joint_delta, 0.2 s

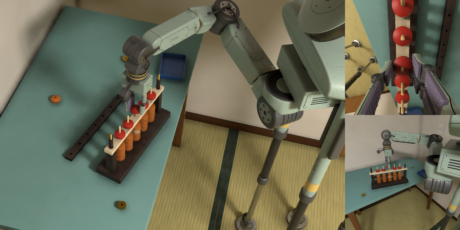R joints 76 107 -78 108 -70 96 -15, 653 -148 941, 0 0 -100, 76 -65 0, 34. Torso joints 609. Base. Camera 886 1045 2300, -19 -63 -75, -98 21 7

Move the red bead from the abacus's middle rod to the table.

R492529533469535532494496
